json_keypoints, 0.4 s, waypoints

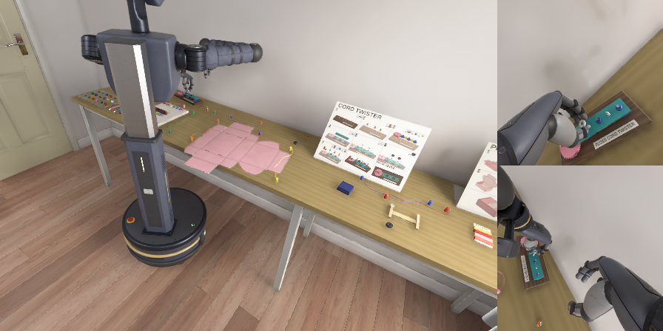R 518 -198 223, 0 0 -100, 100 0 0, 45, tips 15 17 124, 24 77 125, 7 77 125, -10 40 66, -21 39 59. L 620 -46 76, 0 0 -100, -77 64 0, 10, tips 16 -35 124, 24 -59 125, 6 -60 125, -10 -41 63, -22 -40 56. Base. Camera -1132 -478 723, 81 -2 -59, 3 -100 8
{"right": {"points": [517.7, -197.7, 342.9, 485.1, -197.9, 222.9, 550.3, -197.8, 223.0], "thumb": [15.1, 16.8, 124.3], "index": [23.6, 76.9, 125.5], "middle": [6.5, 77.2, 124.9], "ring": [-9.6, 40.2, 66.0], "little": [-21.4, 39.1, 59.5]}, "left": {"points": [619.3, -46.2, 196.3, 608.2, -36.5, 76.2, 631.2, -55.6, 76.3], "thumb": [15.5, -34.6, 124.1], "index": [24.0, -58.8, 125.2], "middle": [6.1, -60.2, 124.9], "ring": [-9.6, -41.0, 62.8], "little": [-21.6, -40.1, 56.4]}, "base": [0.0, 0.0, 0.000]}

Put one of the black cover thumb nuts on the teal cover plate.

{"right": {"points": [518.0, -197.3, 343.1, 485.4, -197.4, 223.1, 550.6, -197.4, 223.1], "thumb": [15.2, 16.7, 124.3], "middle": [6.5, 77.3, 124.8], "ring": [-9.6, 39.9, 65.2], "little": [-21.6, 39.5, 59.2]}, "left": {"points": [618.5, -45.6, 181.7, 608.9, -37.1, 61.7, 628.9, -53.8, 61.7], "thumb": [15.5, -37.1, 123.5], "index": [23.6, -58.2, 124.7], "middle": [6.0, -58.7, 124.4], "ring": [-9.7, -40.7, 63.0], "little": [-21.3, -40.2, 56.2]}}
